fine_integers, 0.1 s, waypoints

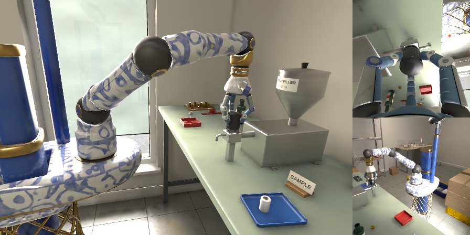R 513 -208 175, 0 1 -100, -56 83 1, 41, tips 0 -28 146, 25 14 146, -25 14 147. Base. Camera 16 -754 396, 42 86 -30, 90 -43 2
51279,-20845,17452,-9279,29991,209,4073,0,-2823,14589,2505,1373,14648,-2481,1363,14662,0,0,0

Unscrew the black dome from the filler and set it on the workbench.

51298,-20830,17810,-15159,27501,222,2702,0,-1662,14171,713,557,13944,-696,453,13907,-15,0,-2
